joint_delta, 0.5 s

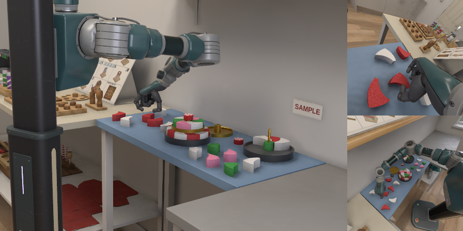R joints 83 29 -103 79 122 -52 -62, 539 6 834, -5 -1 -100, -11 99 0, 24, tips 16 20 107, 16 74 108, 6 43 74, -10 40 66, -22 39 59. Torso joints 671. Base. Camera -1097 -1002 1307, 85 46 -24, 48 -87 3

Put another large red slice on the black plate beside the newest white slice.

R471496505485492515485494t501505500i501495500m500500500r500500500l500500500 B500500500
